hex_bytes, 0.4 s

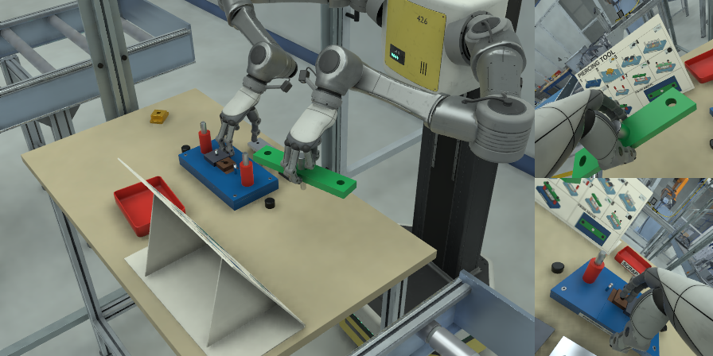R -116 905 1388, 0 100 0, -80 1 -60, 66, tips 12 9 134, 26 92 136, 7 92 136, -11 43 71. L 34 789 1096, 0 100 0, 63 0 78, 41, tips 14 -21 134, 26 -78 135, 7 -79 135, -11 -47 60. Base. Camera 986, -3 59 81, 100 5 0

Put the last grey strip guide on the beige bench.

627A609028008008005CC8008008008008008008008008008008008008037FD802800800800BE7800800800800800800800800800800800800800800800
